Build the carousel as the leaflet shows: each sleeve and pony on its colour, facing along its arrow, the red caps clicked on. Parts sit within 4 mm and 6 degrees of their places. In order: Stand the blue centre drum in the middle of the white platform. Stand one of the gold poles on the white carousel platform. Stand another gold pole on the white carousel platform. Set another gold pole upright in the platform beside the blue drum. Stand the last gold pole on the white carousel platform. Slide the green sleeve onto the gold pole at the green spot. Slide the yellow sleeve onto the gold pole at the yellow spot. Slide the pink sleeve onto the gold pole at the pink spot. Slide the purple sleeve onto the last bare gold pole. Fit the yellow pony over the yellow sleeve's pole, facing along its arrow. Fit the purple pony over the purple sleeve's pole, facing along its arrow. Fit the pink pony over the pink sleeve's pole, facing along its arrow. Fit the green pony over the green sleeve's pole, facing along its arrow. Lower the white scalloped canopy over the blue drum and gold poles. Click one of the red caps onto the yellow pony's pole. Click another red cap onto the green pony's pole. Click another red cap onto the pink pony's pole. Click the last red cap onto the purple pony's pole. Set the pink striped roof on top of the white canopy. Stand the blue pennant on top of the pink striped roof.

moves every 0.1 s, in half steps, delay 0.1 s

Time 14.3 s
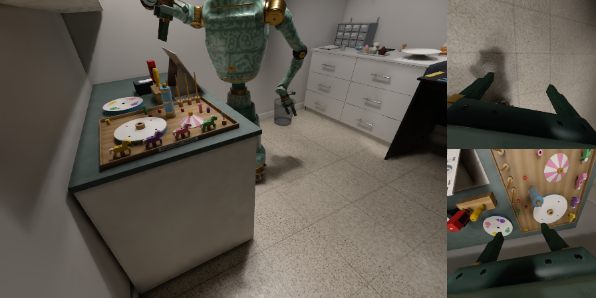C534 R431524508469594487543502410078e408480575 L628676618540589478514470406110e624560609

R479596433
R481596434
R483590439497500501500
R487570452e526552474
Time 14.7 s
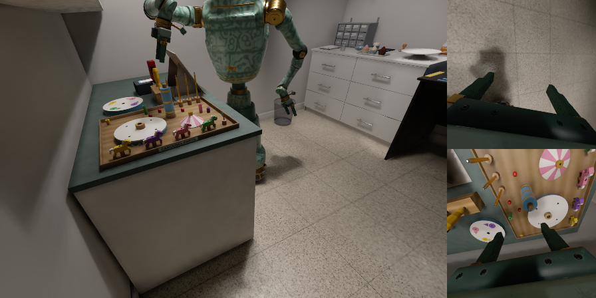C534 R427543494469594487543501410078e412492567 L628676618540589478514470406110e624560609

R490550466e521542480
R494524483
hold
hold
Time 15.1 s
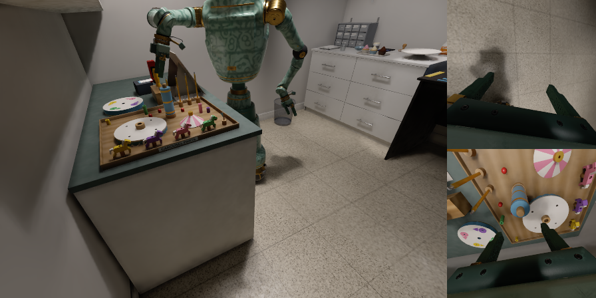C534 R425554487469594486543501410078e417501563 L628676618540589478514470406110e624560609

hold
hold
hold
R504520500
R508544501
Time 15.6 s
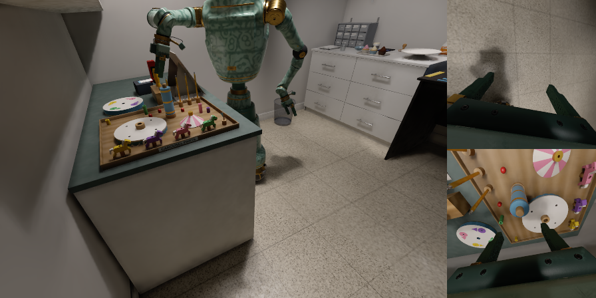C534 R425554486469594486543500410078e417501563 L628676618540589478514470406110e624560609

R510560502
R506564500
R504564500
R502562501
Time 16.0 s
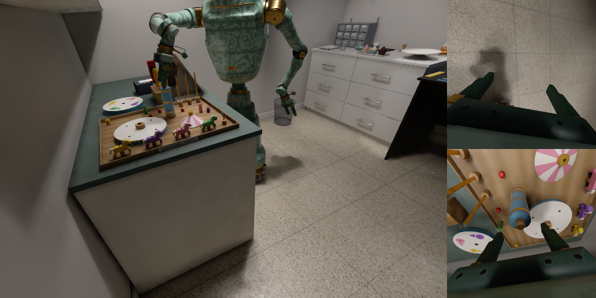C534 R427565487469594486543500410078e418507562 L628676618540589478514470406110e624560609

R502554501
R499544502
R500526500
hold
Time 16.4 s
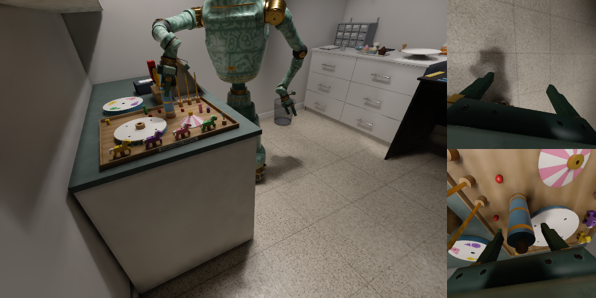C534 R427578487469594486543500410078e419514562 L628676618540589478514470406110e624560609

R500500500
hold
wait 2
R500498500500500500492
hold
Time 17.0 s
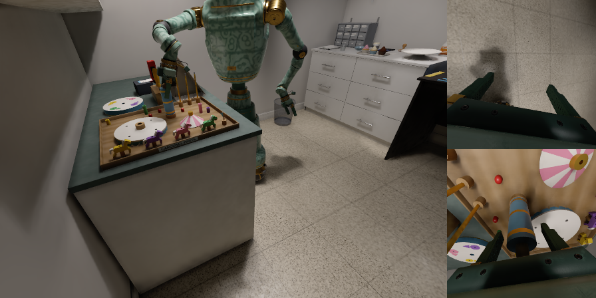C534 R427578486469594486543500410078e419514562 L628676618540589478514470406110e624560609

R502500501500500500492
hold
R499500502500500500492
hold
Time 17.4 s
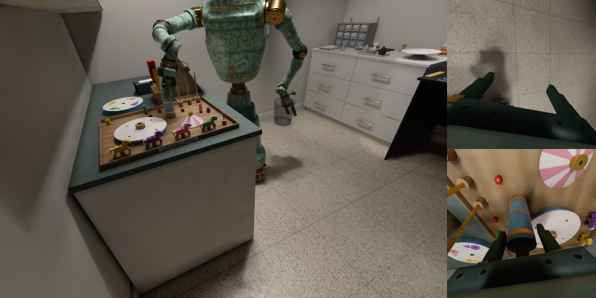C534 R427578486469594486543500410062e419514562 L628676618540589478514470406110e624560609

R500498500500500500492
hold
R500498500500500500492
hold
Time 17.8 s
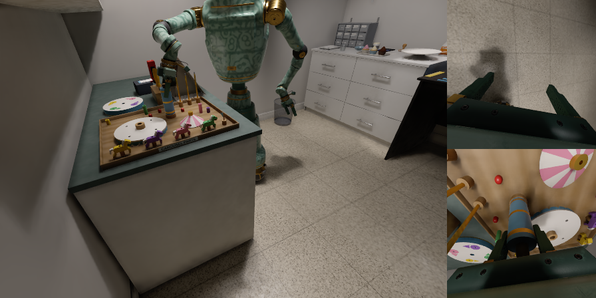C534 R427578486469594486543500410047e419514562 L628676618540589478514470406110e624560609

R499488502
R500470500
R494452504
R485438511
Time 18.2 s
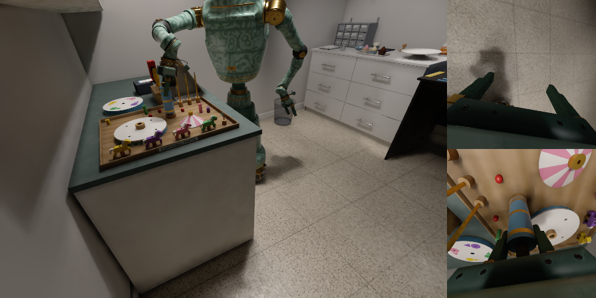C534 R427576486469594486543500410047e419512562 L628676618540589478514470406110e624560609

R461440523500504500500e461470527
R430452541500506500500e444478542
R407472553500508500500
R399484558500510500500
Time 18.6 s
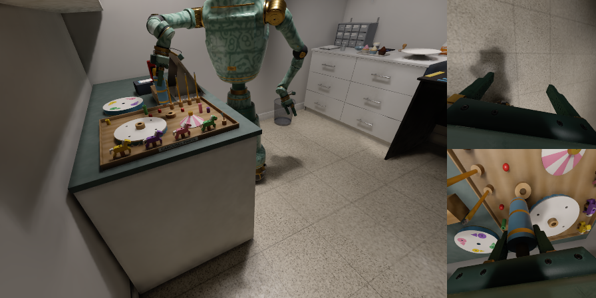C534 R419564491469594486541500409047e411506567 L628676618540589478514470406110e625560609

R398494560500510500500
R398496560500510500500
R398498560500512500500
R400498561502512501500
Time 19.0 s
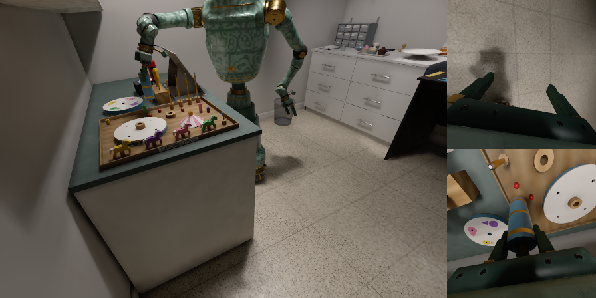C534 R398562503468594487535499406047e398505581 L628676618540589478514470406110e625560609

R398498560502512501500
R398500560500512500500
R398500560500512500500
R398502560499510502500
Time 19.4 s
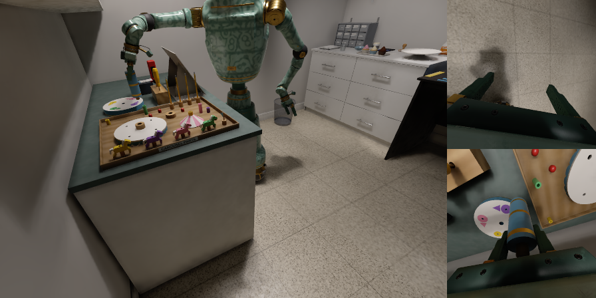C534 R377562515467594491527500404047e391504593 L628676618540589478514470406110e625560609

R401506559499510502500
R406512557500508500500
R423520547500506500500
R449528531
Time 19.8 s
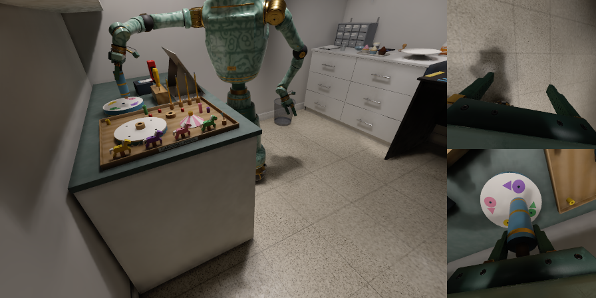C534 R356564527467594493520499402047e387505602 L628676618540589478514470406110e625560609

R474524516501502503500
R491510505
hold
hold
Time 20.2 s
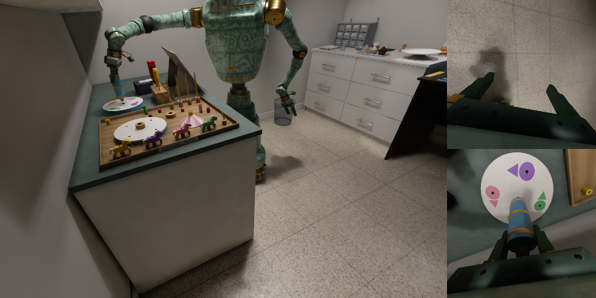C534 R348569531466594494518500402047e387507604 L628676618540589478514470406110e625560609

hold
R500510500499500497500
R499522497
R499522497
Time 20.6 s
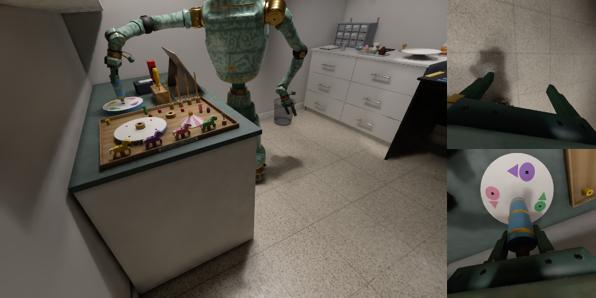C534 R348570531467594493518500402047e387508604 L628676618540589478514470406110e625560609

R501514498
R500508500
R499506502
R500504500
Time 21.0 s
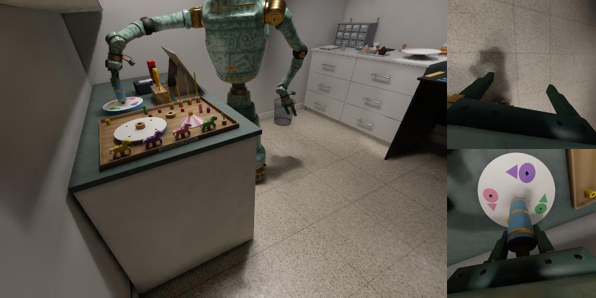C534 R348574531467594493518499402047e387509603 L628676618540589478514470406110e625560609

hold
hold
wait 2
R500506500
R499514502
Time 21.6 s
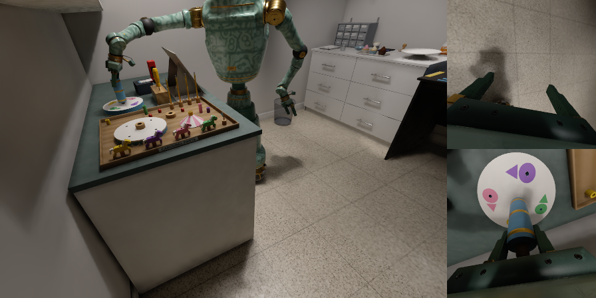C534 R348574531467594493518499402047e387510603 L628676618540589478514470406110e625560609

R502516501
R502514501
hold
R500502500
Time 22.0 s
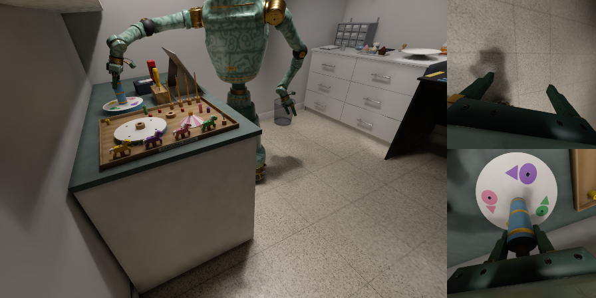C534 R348577531467594493518499402047e387511603 L628676618540589478514470406110e625560609

hold
hold
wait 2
Re501492498
Re500482496
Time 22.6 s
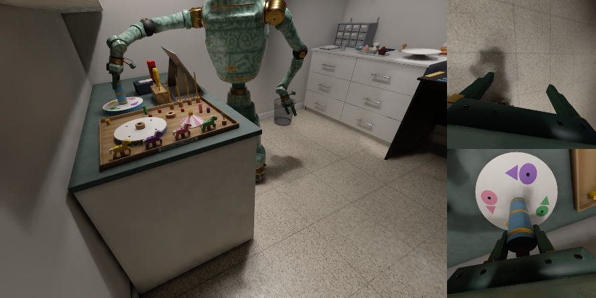C534 R348577531467594493518499402047e387511603 L628676618540589478514470406110e625560609

hold
hold
hold
R500502500500500500517
